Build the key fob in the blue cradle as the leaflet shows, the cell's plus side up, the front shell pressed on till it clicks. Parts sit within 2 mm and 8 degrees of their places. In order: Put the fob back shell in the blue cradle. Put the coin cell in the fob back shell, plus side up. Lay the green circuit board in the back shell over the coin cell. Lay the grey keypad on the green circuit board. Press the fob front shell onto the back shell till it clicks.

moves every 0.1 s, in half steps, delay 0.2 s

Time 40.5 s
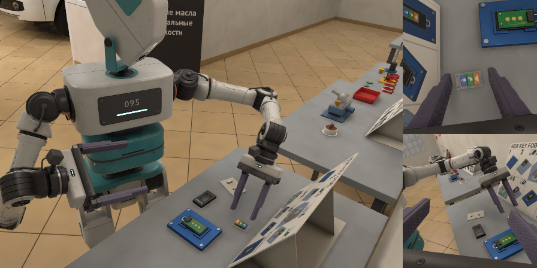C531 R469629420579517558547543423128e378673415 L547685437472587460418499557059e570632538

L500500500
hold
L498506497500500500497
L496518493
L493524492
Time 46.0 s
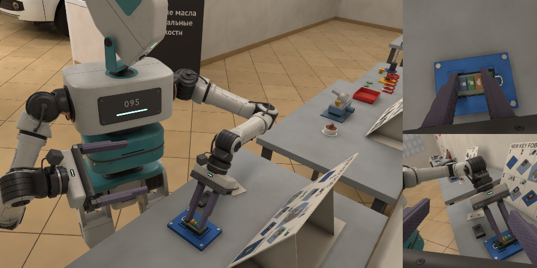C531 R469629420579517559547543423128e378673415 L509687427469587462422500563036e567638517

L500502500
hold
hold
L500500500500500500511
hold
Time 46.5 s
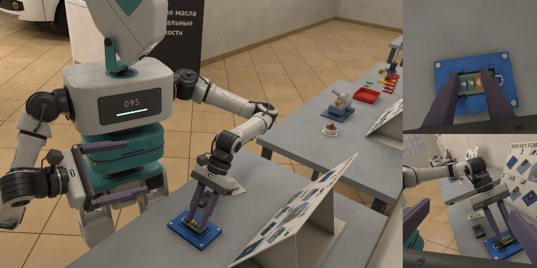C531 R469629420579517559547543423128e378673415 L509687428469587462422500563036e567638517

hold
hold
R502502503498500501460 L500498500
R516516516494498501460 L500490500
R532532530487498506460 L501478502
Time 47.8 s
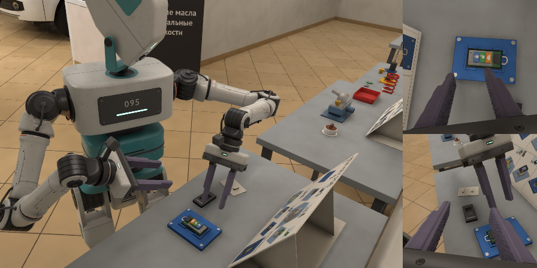C531 R488649437569548554550522416064e392670412 L527673439484590459407500536047e571628535

R544550541472486515500 L594482563496444498500
R544550541472486515500 L594480563493444497500
R545552540473486514500 L593482561491448496500
R546552542474484515500 L593484561489450497500
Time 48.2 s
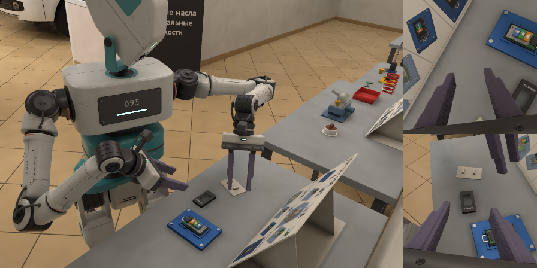C531 R498661446557567548557510419064e406665409 L548668452505589454400503494047e568622556

R548556546474482515500 L588486561487456498500
R549558547476484514500e579480527 L582488555487462498500
R543556544480486514500 L567494546490472499500
R536554537484488512500 L549502536493480500500e472490538
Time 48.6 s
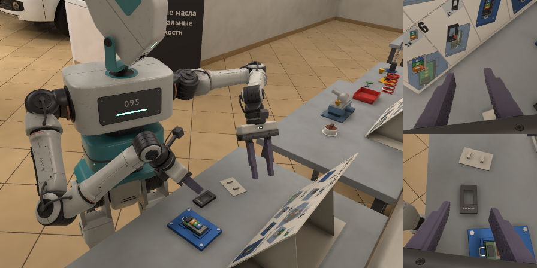C531 R509673456542582540567502426064e424660412 L568665466523584452409502459047e559614574

R527550526488490507500 L526504520e484496519
R516540516493494504500 L508502505499496498500e496496505
R507522508 Le502500499
L499500498
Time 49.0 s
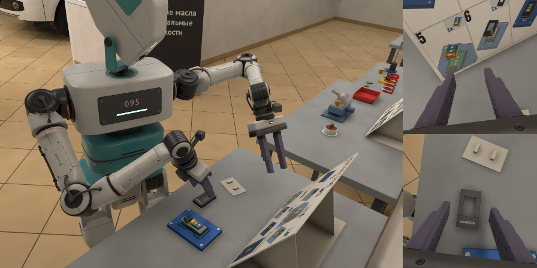C531 R516684463532589534573500431064e432658417 L577665472529582451414500448047e555612580

R500500500
hold
R502502499500500500490
R504512502
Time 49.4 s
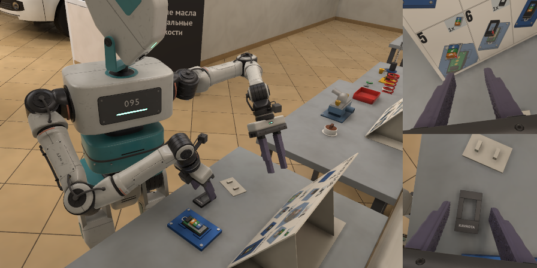C531 R517686464531589533573500432064e433658418 L577665472530582451415500448047e555612580

R505522509
R505524509
R504522507
R505518504
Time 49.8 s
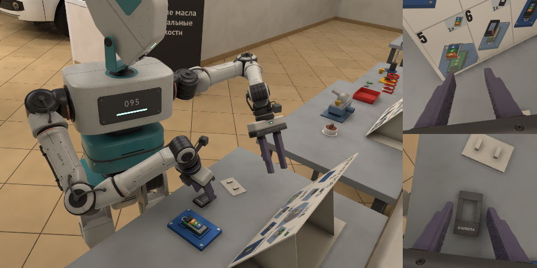C531 R518690465531589533573500432054e433659418 L577665472530582451415500448047e555612580

R503514501
R500508500500502500500
hold
hold
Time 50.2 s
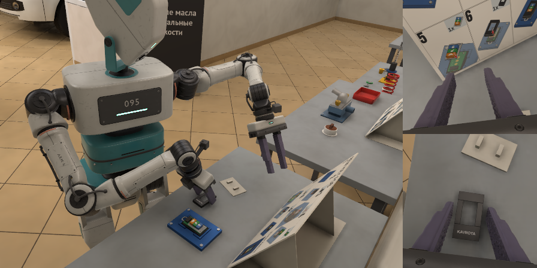C531 R519693465531589533573500432054e432661419 L577665472530582451415500448047e555612580

R500500500500500500460
R500500500500500500460
R500500500500500500460
R500500500500500500460
R500500500500500500490
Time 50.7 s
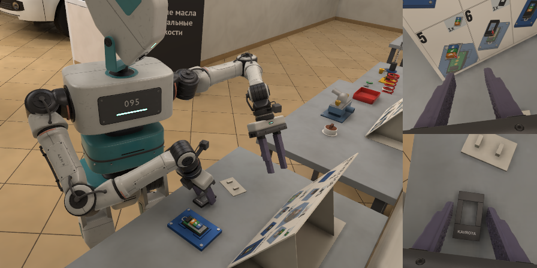C531 R519693465531589533573500431042e432661419 L577665472530582451415500448047e555612580

R500500500500500500490
R500500500500500500490
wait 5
R500492500
R499482498500502500500
R500466496499512503500
R496456489497524507500
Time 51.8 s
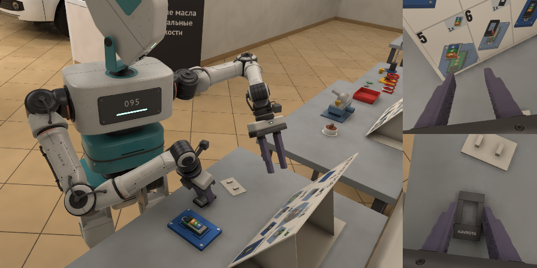C531 R519692465531589533572500431041e432660419 L577665472530582451415500448047e555612580

R493458476495538510500e513484499
R488470465496548512500
R485480460495552510500
R486486457495554508500e494474475
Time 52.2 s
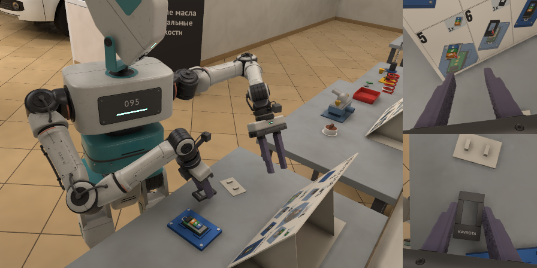C531 R517684461532592524555502417041e435657418 L577665472530582451415500448047e555612580

R487490459496554505500e492458463
R485492460496554505500e493462469
R485494460497554502500e492466475
R485494460496554498500e492460475
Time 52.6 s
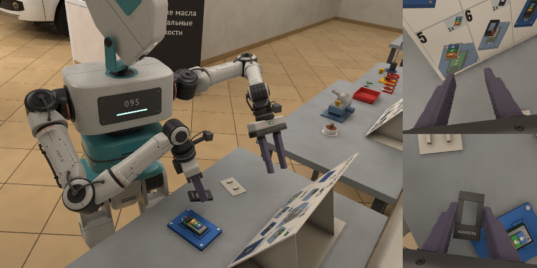C531 R514681453534594509522501403041e434652414 L577665472530582451415500448047e555613580

R485494460495554496500e490464476
R484494458497554495500e490470480
R485496455498554492500e489474481 L500500500
R484498454498552489500e487474482
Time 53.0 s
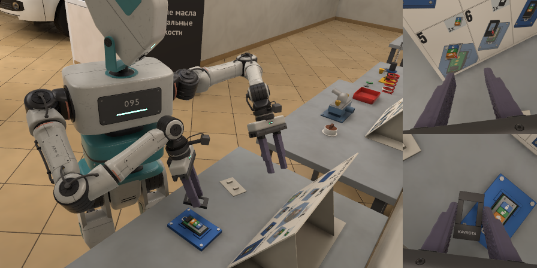C531 R510680444535593489476498403041e431643407 L577665472530582451415500448047e555612580

R489508455498548489500e486480485
R493518462498538489500e489496493
R498522478499522494500
R500522493499508498500
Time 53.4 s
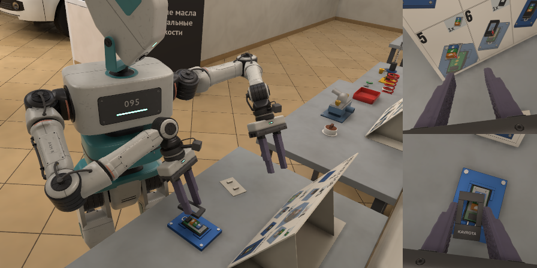C531 R507680434535590474442500419041e428639404 L577665472530582451415500448047e555612580

R500512500
hold
hold
hold
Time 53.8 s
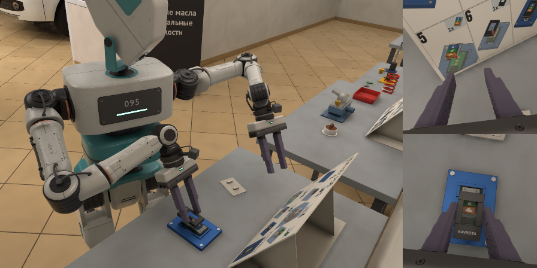C531 R507684432535589471437500423041e427641404 L577665472530582451415500448047e555612580

R510504494
R518508487
R518510487
R514512489
